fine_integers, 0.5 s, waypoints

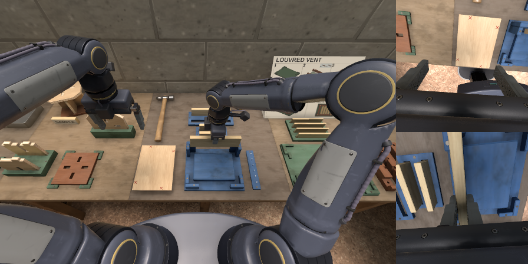R 433 -67 134, 0 0 -100, -100 0 0, 14. L 381 231 286, 0 0 -100, 0 -100 0, 110. Base. Head 0 53. Camera 46 0 701, 60 0 -80, 0 -100 0
43342,-6718,13424,-22198,22216,-18,1413,38093,23148,28605,31395,-4,-24,11000,0,0,0,-13,9299

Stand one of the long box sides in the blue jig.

43422,-6524,8928,-22201,22210,-24,34,38079,23231,28594,31394,-4,-29,11000,-13,-11,2,-3,9301
